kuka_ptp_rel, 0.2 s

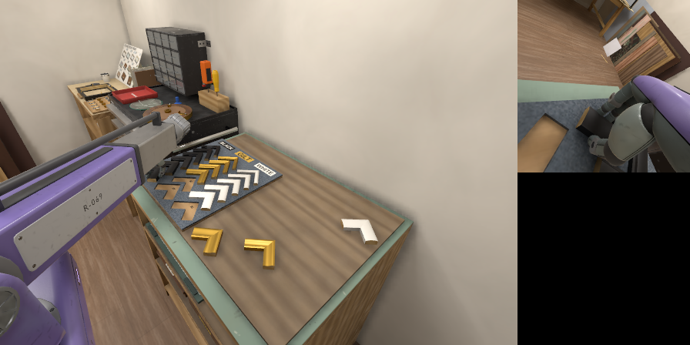R joints -45 82 188 40 -85 -99, 418 542 39, -2 5 -100, -76 65 5, 30, tips 15 25 122, 22 70 124, 3 70 125, -8 32 78, -19 33 70. Torso joints 693. Base. Camera 244 -320 590, 51 65 -57, 79 -61 1

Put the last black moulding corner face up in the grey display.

PTP_REL {A1 0.02, A2 -0.10, A3 0.3, A4 0.00, A5 0.06, A6 -0.08}
GRIP(15.8)
SET_thumb({thumb_x -2.2, thumb_y -25.3, thumb_z 8.4})
SET_index({index_x 0.4, index_y 8.3, index_z 0.9})
SET_middle({middle_x -1.1, middle_y 8.7, middle_z 2.3})
